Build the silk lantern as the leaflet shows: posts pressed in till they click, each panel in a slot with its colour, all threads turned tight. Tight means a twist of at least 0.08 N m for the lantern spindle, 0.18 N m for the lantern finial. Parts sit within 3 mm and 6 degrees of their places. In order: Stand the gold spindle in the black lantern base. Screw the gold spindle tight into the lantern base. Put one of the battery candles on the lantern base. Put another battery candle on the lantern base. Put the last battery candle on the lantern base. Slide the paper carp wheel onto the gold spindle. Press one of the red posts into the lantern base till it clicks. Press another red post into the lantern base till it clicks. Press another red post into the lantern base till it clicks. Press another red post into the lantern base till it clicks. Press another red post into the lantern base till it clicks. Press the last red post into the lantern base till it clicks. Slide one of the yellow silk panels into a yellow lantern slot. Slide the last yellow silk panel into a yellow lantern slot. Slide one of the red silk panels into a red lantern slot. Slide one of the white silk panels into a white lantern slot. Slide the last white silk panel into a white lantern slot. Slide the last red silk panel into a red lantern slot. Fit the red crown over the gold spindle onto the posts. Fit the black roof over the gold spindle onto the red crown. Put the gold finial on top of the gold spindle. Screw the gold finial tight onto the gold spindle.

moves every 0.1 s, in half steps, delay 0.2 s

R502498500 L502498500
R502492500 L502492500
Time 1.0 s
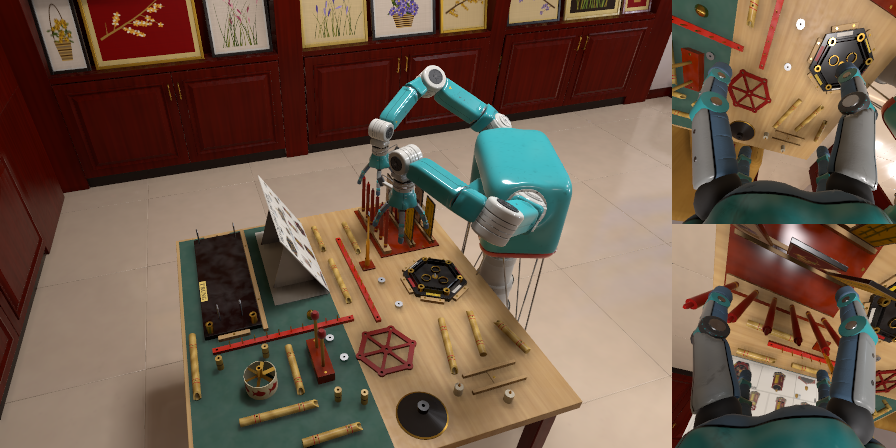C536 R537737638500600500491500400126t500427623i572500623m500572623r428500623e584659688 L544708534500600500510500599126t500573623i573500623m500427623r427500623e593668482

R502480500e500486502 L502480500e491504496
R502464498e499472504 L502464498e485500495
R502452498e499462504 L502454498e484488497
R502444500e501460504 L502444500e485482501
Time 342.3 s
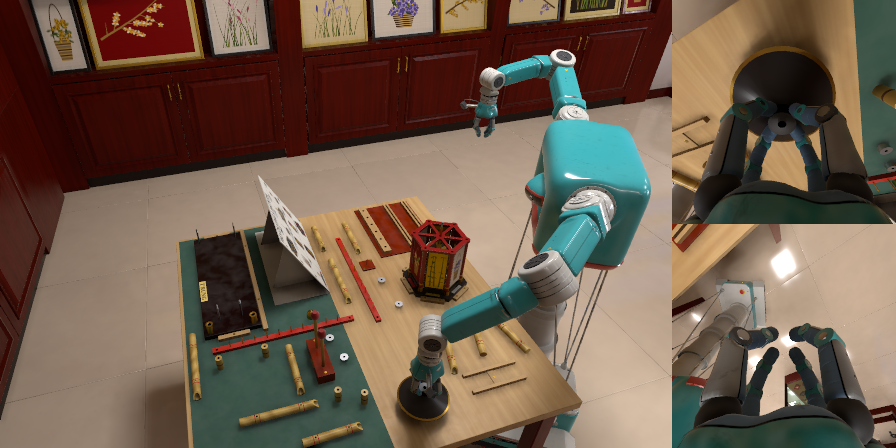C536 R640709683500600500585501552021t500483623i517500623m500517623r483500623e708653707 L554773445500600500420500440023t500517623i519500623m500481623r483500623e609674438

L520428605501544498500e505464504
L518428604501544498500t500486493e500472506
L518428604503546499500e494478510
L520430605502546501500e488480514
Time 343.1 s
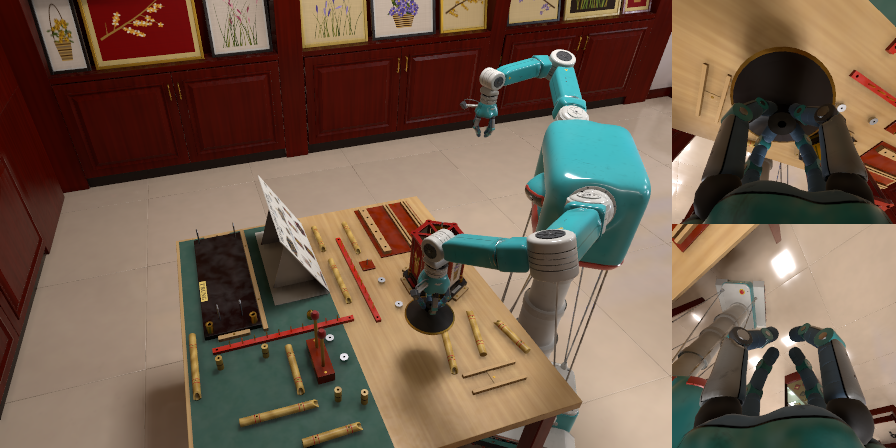C536 R640709683500600500585501552021t500483623i517500623m500517623r483500623e708653707 L562741494500600500400500507022t500516623i519500623m500481623r484500623e608659443

L521428603500544500500
L525432605500546500500
L533436606501546498500
L547446603501548498500e464472563
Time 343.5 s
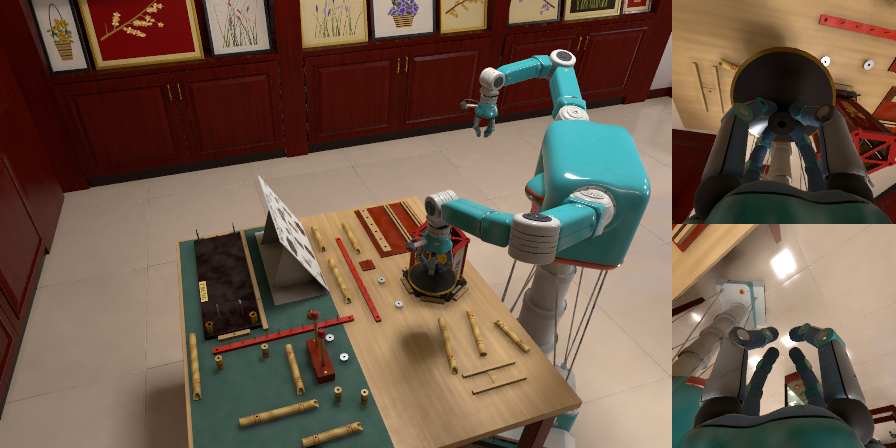C536 R640709683500600500585501552021t500483623i517500623m500517623r483500623e709653707 L567726517500600500408500540022t500516623i519500623m500481623r484500623e599655453

L561456600502548501500e468472565
L577472591502546501500e470480563
L585488577500542500500e473486562
L568496555500532500500e480490550
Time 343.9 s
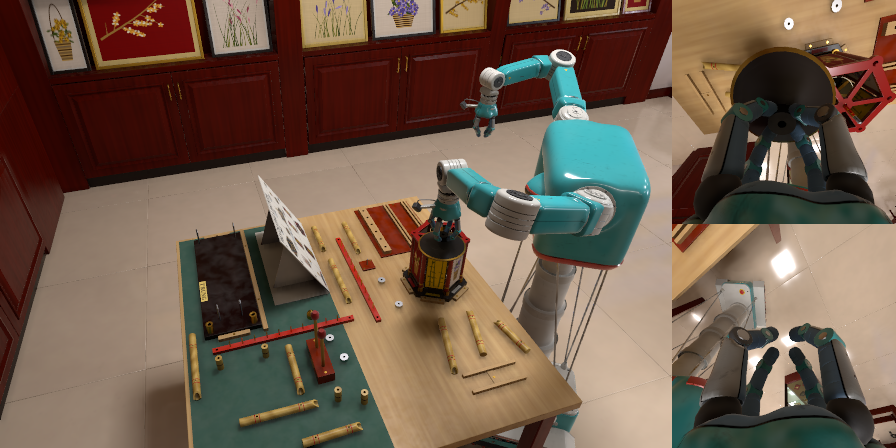C536 R639709683500600500585501552021t500483623i517500623m500517623r483500623e709653707 L578717536500600501425499567022t500516623i519500623m500481623r484500623e593651464

L545498533501520498500
L522498515503510499500
hold
hold
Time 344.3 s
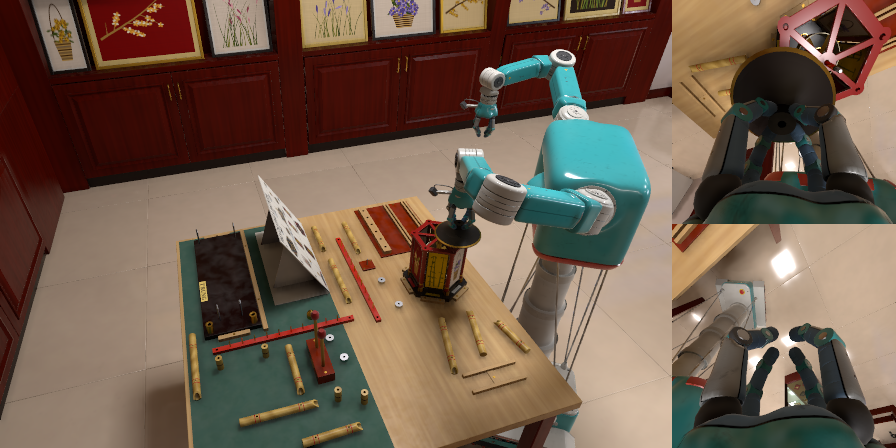C536 R639709683500600500585501552021t500483623i517500623m500517623r483500623e709653707 L591717547500600501442500581022t500516623i519500623m500481623r484500623e589648475

hold
Li479499489m501521489
Lm501521489
Lm501521489r518499490
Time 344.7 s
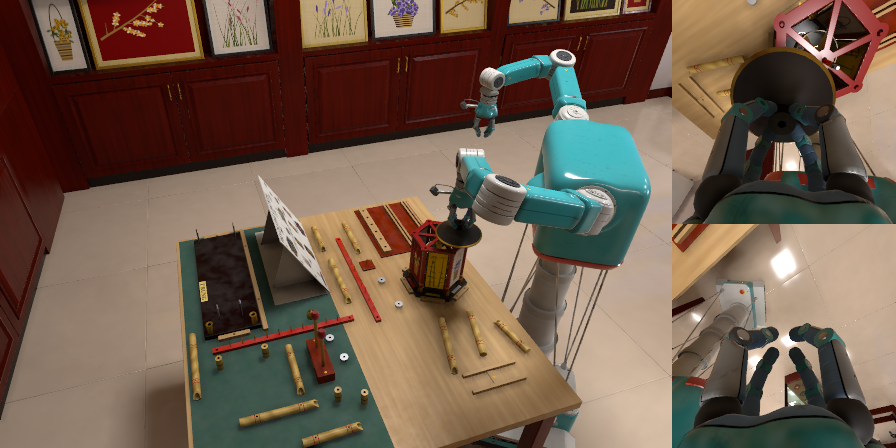C536 R639709683500600500585501552021t500483623i517500623m500517623r483500623e708653707 L591717547500600501442499581022t500516623i519500623m500481623r484500623e589648475

Lm501521489
Lm501521489
Lm501521489
L502496501i479499489m502521489r518499490
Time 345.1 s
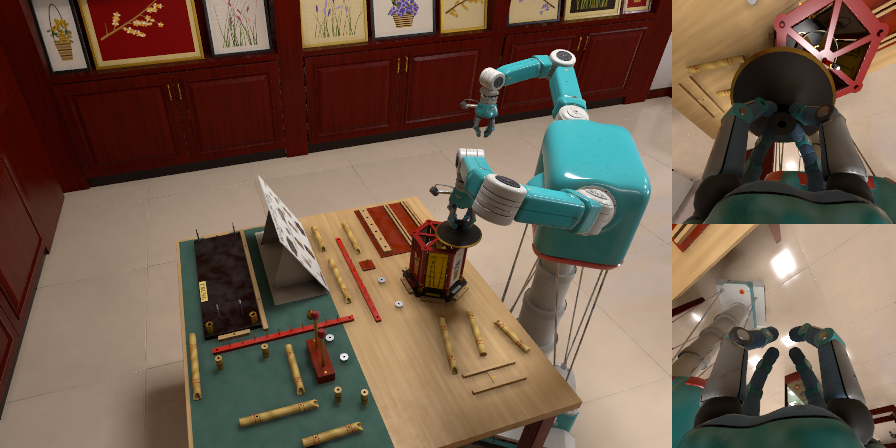C536 R639709683500600500585501552021t500483623i517500623m500517623r483500623e708653707 L591717547500600501442499581022t500516623i519500623m500481623r484500623e589648475

L499496508i479499489m502521489r518499490
L495496517499500502500i479499489m502521489r518499490
L487496532i479499489m502521489r518499490
L483496543499500502500i479499489m502521489r518499490
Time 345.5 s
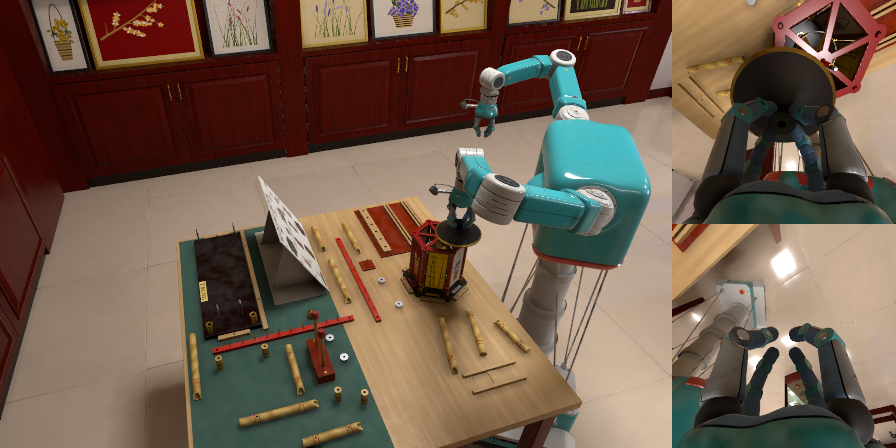C536 R640709683500600500585501552021t500483623i517500623m500517623r483500623e709653707 L590717549500600501442499581022t500516623i519500623m500481623r484500623e588648477

L480498550499500504500i479499489m502521489r518499490
L479498552499500504500i479499489m502521489r518499490
L479498552i479499489m502521489r518499490
L481500548499500502500i479499489m502521489r518499490
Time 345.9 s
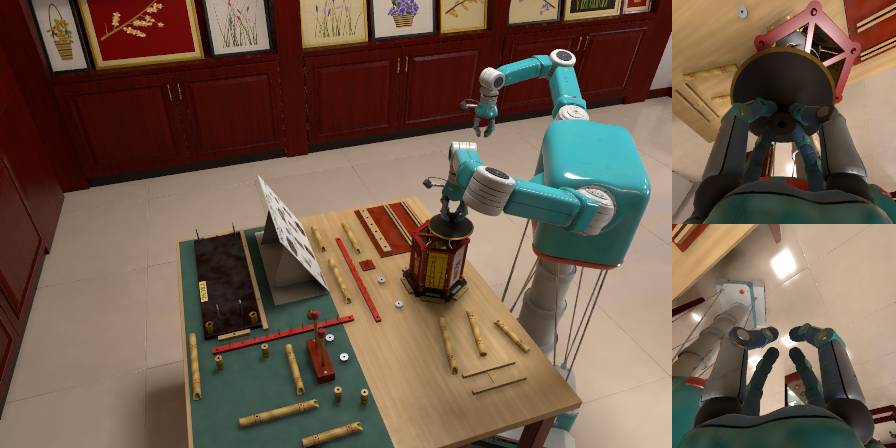C536 R639709683500600500585501552021t500483623i517500623m500517623r483500623e709653707 L586717559498600500442499581022t500516623i519500623m500481623r484500623e585649487

L487508532i479499489m502521489r518499490
L497518514499500502500i479499489m502521489r518499490
L501522503i479499489m502521490r518499491
L503518499i479499489m502521490r518499491
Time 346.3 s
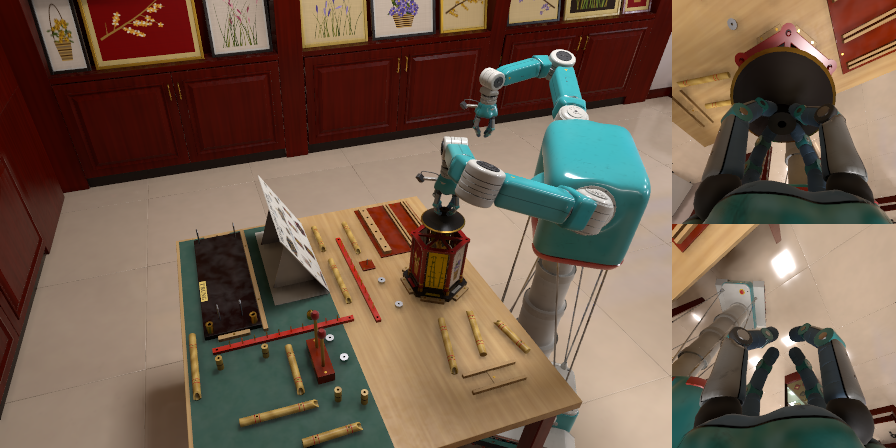C536 R639710683500600500585501552021t500483623i517500623m500517623r483500623e709653707 L583719567498600499441499581022t500516623i519500623m500481623r484500623e583651495

L503508499i479499489m502521490r518499491
Li479499489m502521489r518499490
Li479499489m502521489r518499490
Li479499489m502521489r518499490
